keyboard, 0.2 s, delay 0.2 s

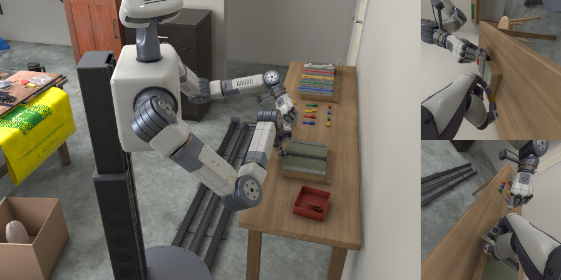R 257 878 1304, 25 97 -7, 28 0 96, 8, tips 16 31 125, 15 62 127, 7 45 64, -10 43 57, -22 42 52. L 348 864 1465, 68 70 -20, 29 0 96, 8, tips 18 -30 107, 19 -62 109, 7 -45 63, -10 -43 56, -22 -42 50. Base. Camera 925, -1 54 84, 100 1 0

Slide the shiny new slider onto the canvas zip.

R> z8 thumb 0 0 -1 index 0 1 -1 middle 0 0 4 ring 0 -1 3 little 0 -1 2 L> x8
